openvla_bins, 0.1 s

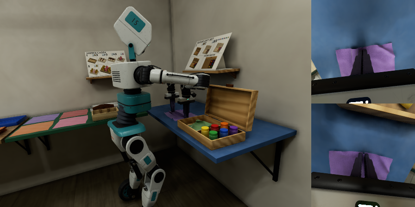R 244 108 1274, 6 96 28, -92 16 -35, 9. L 161 66 1474, 10 98 19, 92 -16 36, 2. Base. Camera 1234, -8 -97 -23

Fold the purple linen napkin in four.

128 128 128 128 128 128 9 128 129 128 128 128 128 0 128 128 128
